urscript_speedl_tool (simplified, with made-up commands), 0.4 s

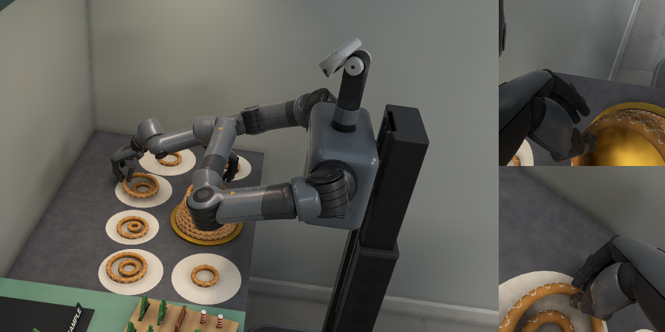R -303 1198 1593, 9 100 -2, -96 9 26, 5, tips 16 35 123, 24 57 125, 6 57 124, -13 40 61. L 29 1089 1486, -11 99 -11, -69 -16 -71, 26, tips 17 -25 123, 25 -67 124, 6 -67 124, -13 -40 66. Base. Camera 1233, 6 57 82, 99 -11 0

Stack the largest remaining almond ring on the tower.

right: speedl(in_tool([0.017, -0.055, -0.184, 0.06, -0.02, -0.17]), a=5)
right: rq_move(255)
right: set_thumb([0.000, 0.000, 0.000])
right: set_index([0.000, 0.000, 0.000])
right: set_middle([0.000, 0.000, 0.000])
right: set_ring([0.000, 0.003, -0.008])
left: speedl(in_tool([-0.015, 0.190, -0.003, 0.02, 0.06, -0.36]), a=5)
left: rq_move(186)
left: set_thumb([0.000, 0.000, 0.000])
left: set_index([0.000, 0.000, 0.000])
left: set_middle([0.000, 0.000, 0.000])
left: set_ring([0.000, 0.000, 0.000])
set_base([0.000, 0.000, 0.000])
